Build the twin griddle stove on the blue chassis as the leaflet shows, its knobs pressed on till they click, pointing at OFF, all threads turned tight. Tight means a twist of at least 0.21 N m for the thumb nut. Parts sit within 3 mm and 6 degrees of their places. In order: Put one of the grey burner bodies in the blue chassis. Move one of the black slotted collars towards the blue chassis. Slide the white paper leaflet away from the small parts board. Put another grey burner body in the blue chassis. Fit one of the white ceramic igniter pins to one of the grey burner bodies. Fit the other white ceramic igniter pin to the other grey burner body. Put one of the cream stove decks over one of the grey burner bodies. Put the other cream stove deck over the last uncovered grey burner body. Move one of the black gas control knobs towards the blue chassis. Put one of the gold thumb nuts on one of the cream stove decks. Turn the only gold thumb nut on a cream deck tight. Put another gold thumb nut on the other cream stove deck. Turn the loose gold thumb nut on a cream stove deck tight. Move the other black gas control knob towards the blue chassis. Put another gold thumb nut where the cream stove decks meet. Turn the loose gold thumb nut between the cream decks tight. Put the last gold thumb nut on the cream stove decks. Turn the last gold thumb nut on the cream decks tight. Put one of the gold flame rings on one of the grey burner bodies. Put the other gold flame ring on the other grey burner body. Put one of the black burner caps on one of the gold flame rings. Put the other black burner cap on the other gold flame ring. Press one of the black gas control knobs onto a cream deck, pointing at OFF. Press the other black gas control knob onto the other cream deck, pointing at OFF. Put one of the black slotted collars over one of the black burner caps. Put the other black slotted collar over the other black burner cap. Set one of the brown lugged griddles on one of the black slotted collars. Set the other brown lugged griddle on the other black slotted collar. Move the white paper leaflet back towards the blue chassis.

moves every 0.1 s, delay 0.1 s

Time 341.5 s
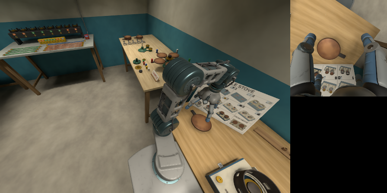C548 R591628344499600500496500600160t500407658i593500658m500593658r407500658e530545313 E481548

B525500503
B513500501
hold
hold
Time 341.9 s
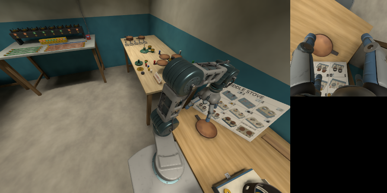C548 R592628344499600500496500600160t500407658i593500658m500593658r407500658e529545313 E481548

hold
hold
hold
hold
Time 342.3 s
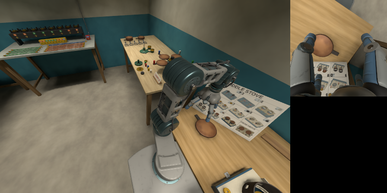C548 R591628344499600500496500600160t500407658i593500658m500593658r407500658e529545313 E481548

hold
hold
hold
E498500
E485502
